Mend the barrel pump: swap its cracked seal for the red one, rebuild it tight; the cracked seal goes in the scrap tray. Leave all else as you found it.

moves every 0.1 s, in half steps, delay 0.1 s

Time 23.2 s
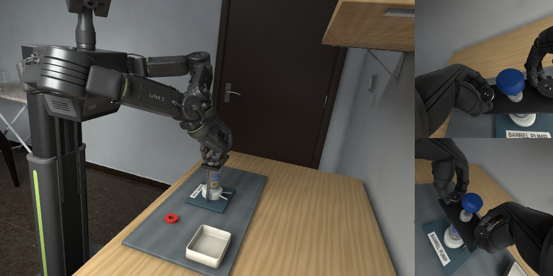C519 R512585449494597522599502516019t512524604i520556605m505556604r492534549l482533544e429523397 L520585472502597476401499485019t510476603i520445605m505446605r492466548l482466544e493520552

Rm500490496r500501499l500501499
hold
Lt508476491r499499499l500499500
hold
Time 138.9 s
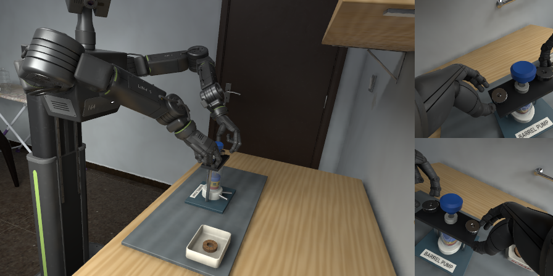C519 R508584445513593535593500464032t513517605i520561605m505561605r492534555l482533550e424515396 L524584476486593465407500536032t512483605i520439605m505439605r492466555l482467550e492517569

R526498493 L466500509
R535500507e530496525 L460498495
R535500528 L462498473
R533498545 L467500455
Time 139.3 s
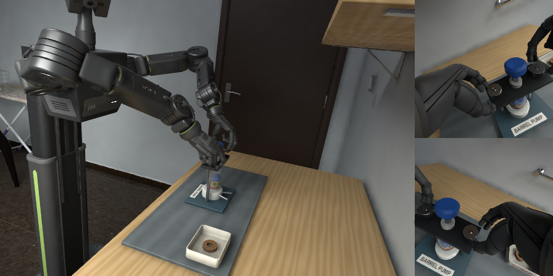C519 R512584445513593535593500464032t513517605i520562605m505561605r492534555l482533550e426515397 L520584476487593465407500536032t512483605i520438606m505439605r492466555l482467550e491517570

R522498552 L472500447
R497498548t505506500 L496500452e507500452
R470500536t505509499 L522500466m501505499e505500460
R457500509 L537498495m501505499e502500483
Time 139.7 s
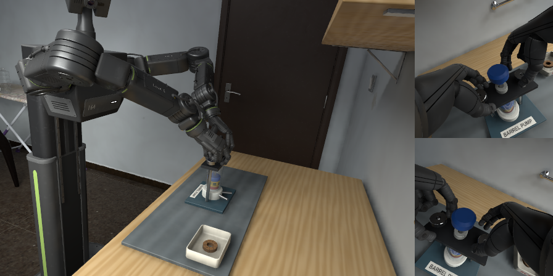C519 R515584451513593535593500464036t511513605i520562605m505561605r492534555l482533550e431514402 L517584469487593465407500536034t512483605i520438605m505435606r492466555l482467550e492518564

R457500479t500501500 L538498522m500501500e499500511
R463498458 L532498542
R472500449 L524498553
R496500455t499499500 L498498551
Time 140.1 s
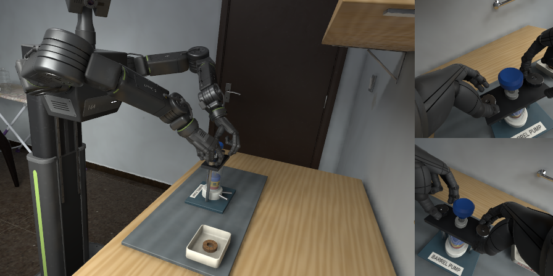C519 R509584449514593535593500464035t513518604i521565606m506565606r492534555l482533550e428514399 L523584471486593465407500536038t517489605i520439605m505439606r492466555l482467550e492517564

R522498466i498494499 L471498539t495491499
R537498495i498494499e521516511 L458500507t498495499
R539498520i500498500 L459498479t500499500
R534500543i500501500 L466500457e506498458
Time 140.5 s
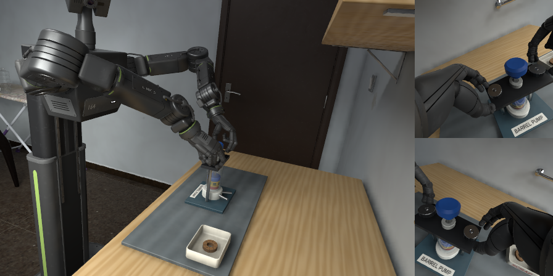C519 R512584445513593535593500464031t512517604i519561605m505561605r492534555l482533550e426515397 L520584476487593465407500536031t512482604i520438605m505439606r492466555l482467550e491518570

R523500551t501500500 L472500447e507498447
R497500548t505505500i500501500 L494500452e506498449
R471500537t506509500 L520498466m501505499
R457498509 L537498495
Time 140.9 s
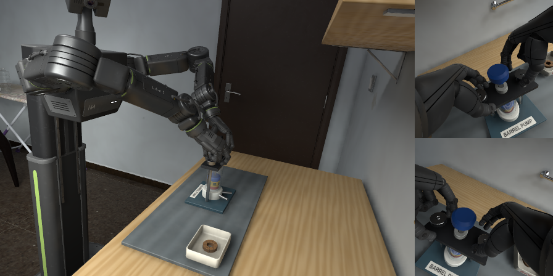C519 R515584452513593535593500464034t512515604i520562605m505561605r492534555l482533550e431517401 L518584469486593465407500536033t512483605i520438605m505437606r492466555l482467550e492517564

R457498479t500501500 L538498522
R463498458 L531498544
R472500449e461498471 L524498553m500499500
R496500455m499495499e481496488 L500498552t495495499
